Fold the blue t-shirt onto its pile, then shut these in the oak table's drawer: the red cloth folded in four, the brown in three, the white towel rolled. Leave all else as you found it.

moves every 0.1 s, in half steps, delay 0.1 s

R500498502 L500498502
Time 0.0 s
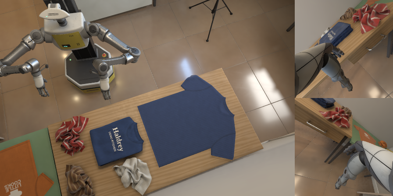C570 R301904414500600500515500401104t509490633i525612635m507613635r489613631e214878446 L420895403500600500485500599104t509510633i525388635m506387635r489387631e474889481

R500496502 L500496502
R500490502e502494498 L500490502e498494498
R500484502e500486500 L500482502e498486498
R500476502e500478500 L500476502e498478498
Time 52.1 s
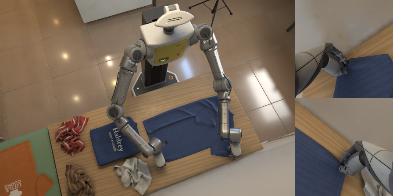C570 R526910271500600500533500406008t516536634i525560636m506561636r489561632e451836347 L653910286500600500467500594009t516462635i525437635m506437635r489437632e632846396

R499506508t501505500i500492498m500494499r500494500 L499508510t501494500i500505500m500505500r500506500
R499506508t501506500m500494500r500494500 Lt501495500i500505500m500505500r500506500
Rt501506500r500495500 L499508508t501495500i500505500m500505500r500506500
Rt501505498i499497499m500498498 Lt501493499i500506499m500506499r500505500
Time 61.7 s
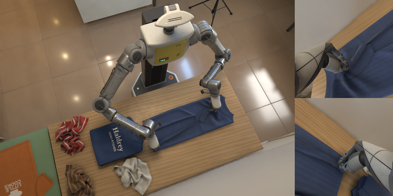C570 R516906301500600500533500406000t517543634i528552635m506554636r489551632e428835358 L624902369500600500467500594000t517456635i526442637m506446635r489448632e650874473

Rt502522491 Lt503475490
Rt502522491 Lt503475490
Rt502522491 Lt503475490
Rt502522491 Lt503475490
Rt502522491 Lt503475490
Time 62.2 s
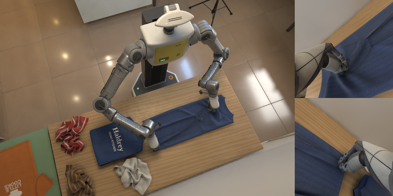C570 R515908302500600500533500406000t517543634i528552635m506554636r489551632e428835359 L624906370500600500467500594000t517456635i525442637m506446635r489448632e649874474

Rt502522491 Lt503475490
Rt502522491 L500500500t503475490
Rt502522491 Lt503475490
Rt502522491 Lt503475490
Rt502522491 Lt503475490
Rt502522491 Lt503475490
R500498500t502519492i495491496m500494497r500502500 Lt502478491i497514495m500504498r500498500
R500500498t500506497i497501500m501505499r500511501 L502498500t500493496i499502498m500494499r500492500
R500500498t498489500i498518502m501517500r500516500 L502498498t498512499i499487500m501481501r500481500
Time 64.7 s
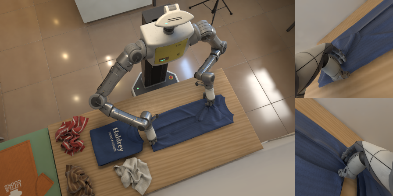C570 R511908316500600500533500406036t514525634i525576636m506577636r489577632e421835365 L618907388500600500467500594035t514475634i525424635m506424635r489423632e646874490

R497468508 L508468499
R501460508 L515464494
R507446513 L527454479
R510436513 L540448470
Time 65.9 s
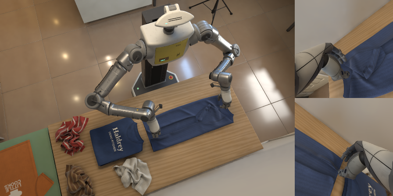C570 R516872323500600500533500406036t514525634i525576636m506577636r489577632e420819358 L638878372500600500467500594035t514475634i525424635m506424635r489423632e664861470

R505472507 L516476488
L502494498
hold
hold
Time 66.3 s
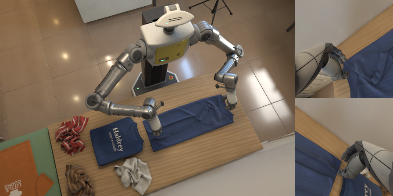C570 R517865325500600500533500406036t514525634i525576636m506577636r489577632e421816356 L642872368500600500467500594035t514475634i525424635m506424635r489423632e667857466

hold
hold
R500500504502500500500
R501502508504502498500 L500498502
R506504517509504495500
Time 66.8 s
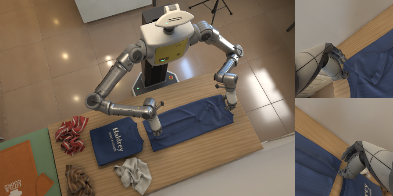C570 R517865325500600501533501406036t514525634i525576636m506577636r489577632e421816356 L642872368500600500467500594035t514475634i525424635m506424635r489423632e667857466

R509508525517506492500e500502498
R512512534524508489500e498496498
R515512540528510485500e502496498
R518510549534514484500e502502498
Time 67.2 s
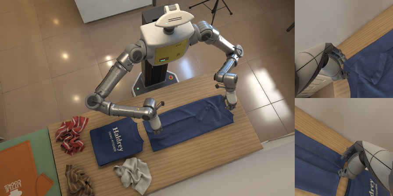C570 R520867330506599513529510405036t514525634i525576636m506577636r489577632e422816355 L642872368500600500467500594035t514475634i525424635m506424635r489423632e667857466

R520508555540518483500e504504498
R523506561547522481500e504502498
R525500563554528482500e506500497
R529490564558532483500e504500497
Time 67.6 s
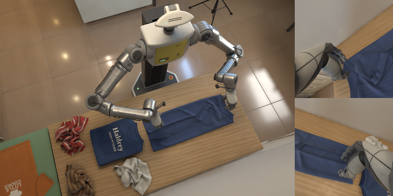C570 R525869343522590539519535408036t514525634i525576636m506577636r489577632e422816355 L642872368500600500467500594035t514475634i525424635m506424635r489423632e667857466

R533482562564538484500e504502497
R534474556570544484500e504502498
R537466547576548487500e502504498
R538458533580554491500e504502497
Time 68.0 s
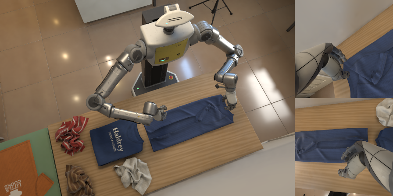C570 R533864357547559566502573432036t514525634i525576636m506577636r489577632e423816355 L642872368500600500467500594035t514475634i525424635m506424635r489423632e667857466

R538452517585558494500e502502498
R538448501589562498500e502500498
R537450480594566503500e500502500
R535456458598568508500e504504498
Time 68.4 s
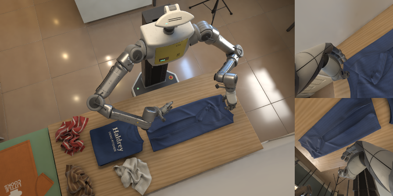C570 R543852361578515561487599492036t514525634i525576636m506577636r489577632e423815354 L642872368500600500467500594035t514475634i525424635m506424635r489423632e667857466

R532464437602568510500e504506498
R526472418604568510500e504506498
R520478402600568510500e504506498
R515482391594566505500e502502498
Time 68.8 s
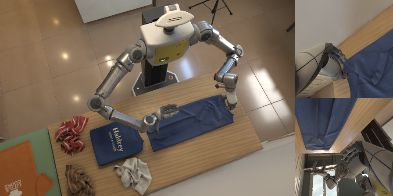C570 R551843346598492515496574567036t514525634i525577636m506577636r489577632e424815354 L642872368500600500467500594035t514475634i525424635m506424635r489423632e667857466

R512482383581564498500e502500498
R505480374563564491500e502498498
R499480371548566490500e500498500
R489486370535566494500e500500500
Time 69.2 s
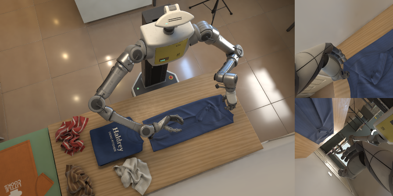C570 R554840317593498464535521591036t514525634i525577636m506577636r489577632e424814353 L642872368500600500467500594035t514475634i525424635m506424635r489423632e667857466

R479494375526566503500e500500500
R468508383522564515500e500500500
R454528396527558523500e504502497
R444542413537552529500e506506497
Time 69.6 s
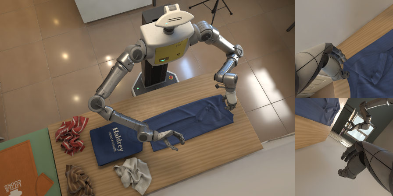C570 R549840287567513426574504567036t514525634i525577636m506577636r489577632e424812352 L642872368500600500467500594035t514475634i525424635m506424635r489423632e667857466

R437550434545548530500e506508497
R438558464553540528500e509508495
R438556481555534527500e511512495
R443548503558528523500e513510493
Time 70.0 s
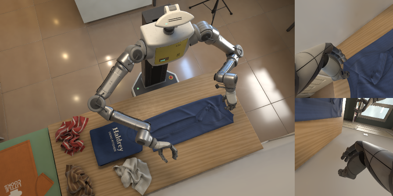C570 R534853272533550420592504540036t514525634i525577636m506577636r489577632e425813352 L642872368500600500467500594035t514475634i525424635m506424635r489423632e667857466

R449542522558522521500e511504493
R457532537556516519500e513504491
R466522548554510517500e513504491
R471512555551504512500e511502493
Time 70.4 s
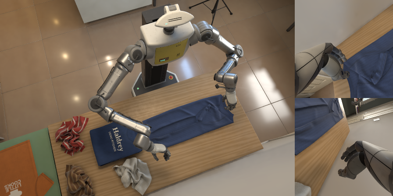C570 R521865278509585449597505526036t514525634i525577636m506577636r489577632e427814351 L642872368500600500467500594035t514475634i525424635m506424635r489423632e667857466

R477504558545500511500e511502493
R481498556541498509500e511504493
R486492553537496506500e511504493
R486488547532494506500e511504493
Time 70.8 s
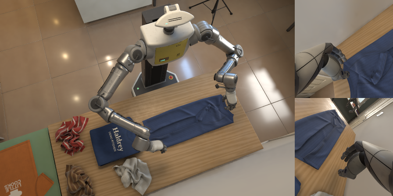C570 R517867290503597476596503527036t514525634i525577636m506577636r489577632e427814351 L642872368500600500467500594035t514475634i525424635m506424635r489423632e667857466

R489486539526494505500e511502493
R492488533520494504500e511504493
R493490525516494502500
R496492518510496501500
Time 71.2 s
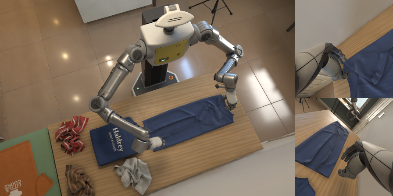C570 R514865300501600496595501532036t514525634i525577636m506577636r489577632e428815350 L642872368500600500467500594035t514475634i525424635m506424635r489423632e667857466

hold
R500498504502500500500
hold
hold
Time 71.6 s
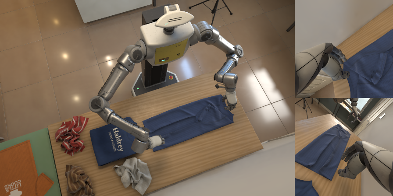C570 R514864301500600500594500533036t514525634i525577636m506577636r489577632e428815350 L642872368500600500467500594035t514475634i525424635m506424635r489423632e667857466

R500504500t500501500i500498500m500498500r500498500 L466502498500512500500t500499500m500501500r500502500
R500512498t501504501i500496500m500496500r500496500 L432504492500526500500t501496500i500504500m500504500r500504500
R498516496t500504499i500497499m500498499 L421504489500530500500t500494499i500502500m500501500
R498514496t500501500i500499500m500498500r500499500 L423504489500530500500t500499500i500500501m500501500r500502500
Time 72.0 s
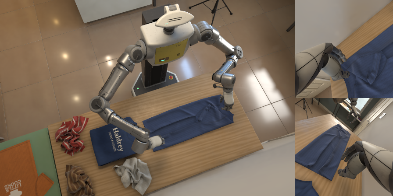C570 R514866301500600500594500533031t515527634i525574636m506574636r489575632e429816350 L633873367500600500479500598031t515473634i525426635m506426635r489426632e665859462

R500514498t500501500r500499500 L423504489500530502500i500499500
R500514498t500507499i500496500m500497500 L423504491500528502500t500494499i499504499m500503499
R500512498t500500501i500499500m500499500 L423504491500528502500t500500501i500502500m500501500
R500512498t500499500 L423504491500530502500t500496500i500503500m500501500
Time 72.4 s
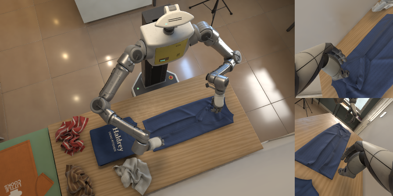C570 R514869299500600500594500533028t515529634i525573635m506573636r489574632e430817350 L618874364501600500498500600029t515471634i525426635m506426635r489427632e663861456

R500514498 L423504491498530502500t499503501i500499501
R500514498t500499500 L423506489498530502500
R500514496 L423506489500530500500i500499500
R500514496 L423504491500528500500t500501500
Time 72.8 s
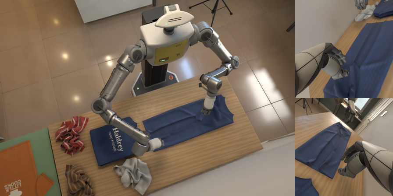C570 R514873299500600500594500533028t515528634i525573635m506572635r489573632e431819350 L601875361500600500521500598027t515470635i525427636m506427635r489427632e659863446

R502514498 L425504491500528502500
R502512498 L423504491500530502500
R500512498 L417506488500530502500
R500512498500500502500 L411510487500528502500
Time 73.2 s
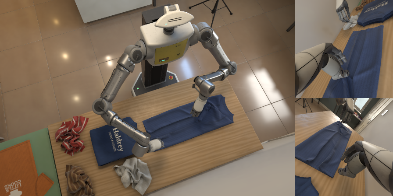C570 R514877297500600500594500533028t515528634i525573635m506572635r489573632e432821349 L581877358501600500545500589028t515471635i525427635m506427635r489427632e651864432

R500510498 L407510487500528502500
R500510498 L407510489500530502500
R500510500 L407510489500530502500
R500510500 L409512487498528502500
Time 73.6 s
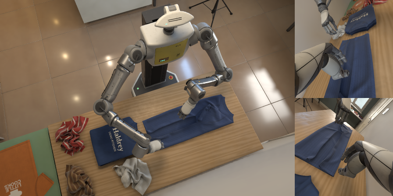C570 R514879296500600500594500533028t515528634i525573635m506572635r489573632e433822349 L563879355500600501561499579028t515471635i525427635m506427635r489427632e643864423

R500510498 L409512487498528502500
R500510498 L409510489500528502500
R500510498 L409510487500530502500
R500510498 L409510487498530502500
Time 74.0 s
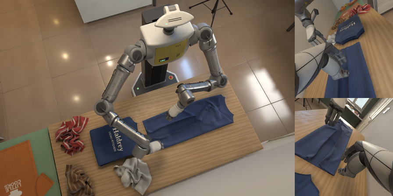C570 R514882295500600500594500533028t515528634i525573635m506572635r489573632e435824349 L540883352501600501579499561028t515471635i525427635m506427635r489427632e628862408

R500510498 L409510487498528502500
R500510498 L407510487500528502500
R502510498 L407510487500528502500
R502510498 L415508490500526502500
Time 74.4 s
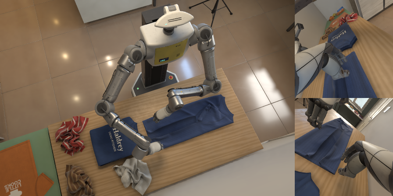C570 R513885294500600500594500533028t515528634i525573635m506572635r489573632e435825349 L521885349501600500589499545028t515471635i525427635m506427635r489427632e617859400

L450504494500516502500
L484500498
hold
hold
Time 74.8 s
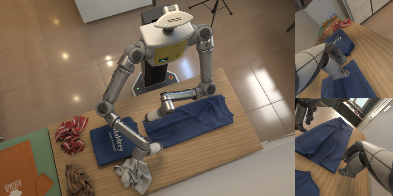C570 R513887293500600500594500533028t515528634i525573635m506572635r489573632e436826349 L509887347501600501595499533028t515471635i525427635m506427635r489427632e608856394

hold
L502498502
R502510504 L496510500
R507530507 L484530496
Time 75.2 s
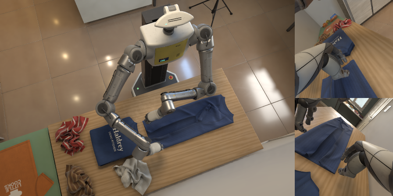C570 R513887294500600500594500533028t515528634i525573635m506572635r489573632e436826349 L509887347500600500594500533028t515471635i525427635m506427635r489427632e608856395

R511542507 L476542495
R509546507 L475546493
R509548507 L475546493
R511548507 L472546495
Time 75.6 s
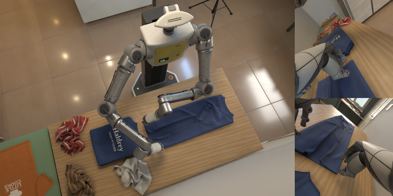C570 R515895294500600501594500533028t515528634i525573635m506572635r489573632e439830349 L505895345500600501594499533028t515471635i525427635m506427635r489427632e603858396

R509538507 L480540496
R505526505 L492528499
R502518504 L500518502
R502516504e508504499 L500514504
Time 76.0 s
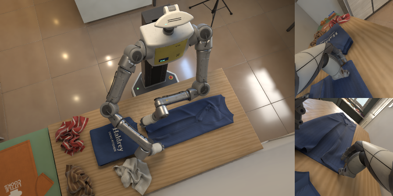C570 R517905295500600501594500533028t515528634i525573635m506572635r489573632e442836350 L500905343500600501594499533028t515471635i525427635m506427635r489427632e598861397

R502514502 L500516502
R500514502 L500516502e498496498
R500516502 L500516502e503490492
R502516502 L500516502e503490490
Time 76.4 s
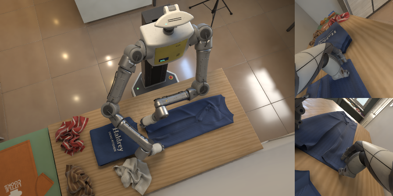C570 R517908295500600500594500533028t515528634i525573635m506572635r489573632e442836350 L500908343500600501594500533028t515471635i525427635m506427635r489427632e598861398

R502512502 L502512502e503494494
Le500496498
hold
Rm500502501 Lm500499501
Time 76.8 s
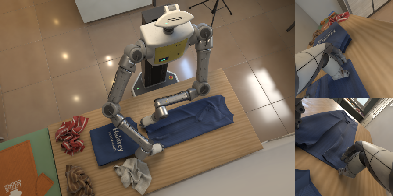C570 R517910295500600500594500533027t515528634i525572635m506572635r489573632e444837350 L500910343500600500594500533027t515472635i525428635m506428635r489427632e599859396

hold
R502504502t501504500i500498500m500498500r500496500 Lt501495500i500502501m500502501r500504500
Rt501505500i500496500m500496500r500495500 L506508503t501494500i500504501m500504501r500506500
R503504504t501505500r500494500 L508508503i500504500
R505504505t501504500i500496500m500496501r500494500 L509510505t501493500i500507500m500505500r500506500
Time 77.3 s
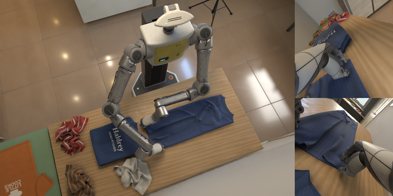C570 R517910295500600500594500533022t515532634i525570635m507569635r489569632e444837350 L500910343499600500594501533023t515469635i525430636m506430635r489431632e599859396

Rt501504500i500496500m500497501r500494500 L509510505t501494500i500507500m500505500r500506500
R504504502t501504500i500496500m500496501r500494500 Lt501493500m500505500r500506500
R503506504t501505500i500496500m500496500r500494500 L510510503500500498500t501492499i500507499m500505500r500506500
R503506504t501506500i500496500m500495500r500494500 L510510503t501492499i500507499m500505500r500506500
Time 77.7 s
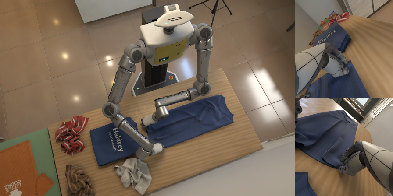C570 R518910296500600500594500533014t516534635i525565635m507564635r489562632e444837350 L501910344499600500594501533012t516465635i525437636m506436635r489438632e600859397

R503506504t501506500i500496500m500495500r500494500 L509510505t501492499i500507499m500505500r500506499
R503506504t500502499i500495500r500494500 Lt500497499i500506500m500505500r500506499
R503506504i500495500m500495500r500494500 L507510505i500504500m500505500r500506500
Ri500495500m500495500 Lt501491497i499504498m500502499r500503500
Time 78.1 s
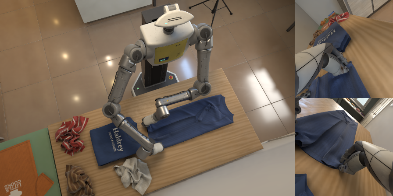C570 R519910296500600500594500533007t516536635i525561635m507559635r489555632e444838350 L502910344499600500594501533005t516462635i525442636m506440636r489445631e601860397

Ri500495500m500495500 Lt502482495i498508496m500503498
Ri500495500m500495500 Lt503474491i497512494m500505497
R498506502i500494499m500495500 Lt503474491
Rt501506499i500497499m500499499 Lt503476491
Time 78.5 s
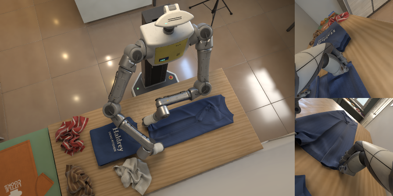C570 R520910296500600500594500533003t516535634i525555636m507554636r489552632e444838350 L502910344499600500594501533002t517459635i525441636m507442634r489446632e601860397

Rt502515496i498494497m499497498 Lt503476490
Rt502522493i497491496m499495497 Lt503476490
Rt502523492i497489495m499494497 Lt503476491
Rt502521492 Lt503476491
R500500502t502521492i498488495m500494497 L506506503t503476491
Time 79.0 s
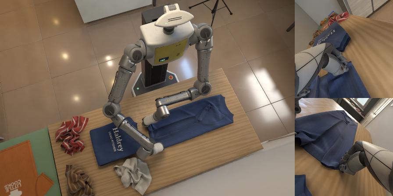C570 R519910296500600500594500533000t517539634i524554635m506553635r489551632e444838350 L502910344500600500594500533001t517459635i525441636m507442634r489446632e601860397

R505488505t502521492 L510494503t503476491
R511478507t502521492 L515482506t503476491
R515468508t502520492m500494497 L517472508t503477491
R517464508t502520492 L515466510t503477491
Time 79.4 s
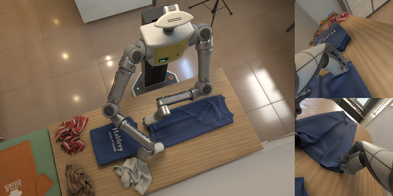C570 R521906297499600500594500533000t517541634i525553635m507553635r489551632e444836350 L505906345500600500594500533001t517458635i525441636m507441635r489446632e604859397

R515466510t502520492m499493497 L513466508t503477490i498515494
R515468508t502520492 L513470506t503477490
R515468506t502520493 L513470506t503477490
R513474506t502519493 L511474505t503477491
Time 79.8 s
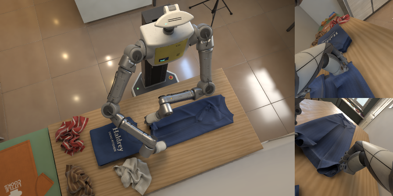C570 R524900298499600500594500533000t517542633i526554635m506550634r489551632e443834349 L507901346500600500594500533001t517458635i526441636m507441635r489446632e607858396

R507486505t502518493 L507486505t503477491m499506497
Rt501518493i496487495 Lt503477491
Rt501517493 Lt503477491
Rt501517493m500496498 Lt503477491
